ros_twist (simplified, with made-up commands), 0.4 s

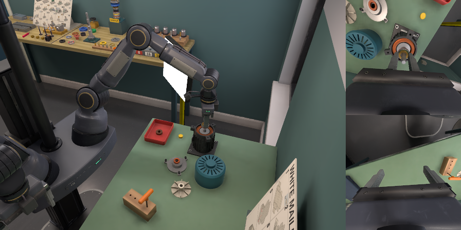R 318 -289 1082, 0 0 -100, 0 100 0, 110. L 496 426 984, 0 0 -100, -47 88 0, 26. Camera 841 -414 1751, -41 66 -63, 85 52 0

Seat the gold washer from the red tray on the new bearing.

right_twist: {linear: {x: -0.002, y: -0.002, z: 0.000}, angular: {x: 0.00, y: 0.00, z: 0.00}}
right_gripper: {position: 0.110}
left_twist: {linear: {x: -0.002, y: -0.002, z: -0.040}, angular: {x: 0.00, y: 0.00, z: 0.00}}
left_gripper: {position: 0.000}
